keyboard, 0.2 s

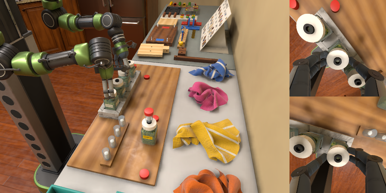R -166 524 691, 0 100 -1, 12 -1 -99, 49, tips 0 -34 145, 12 31 146, -12 33 146. L -124 523 864, 0 100 1, 52 1 -85, 48, tips 0 34 146, 12 -31 147, -12 -32 147. Base. Camera 650, -2 63 78, 100 3 0

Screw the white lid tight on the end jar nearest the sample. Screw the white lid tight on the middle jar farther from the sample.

R> s1 e24 x17 thumb 0 8 -1 index 0 -5 0 middle 0 -6 -1 L> r1 e24 x16 thumb 0 -6 -2 index 0 5 -1 middle 0 4 -1
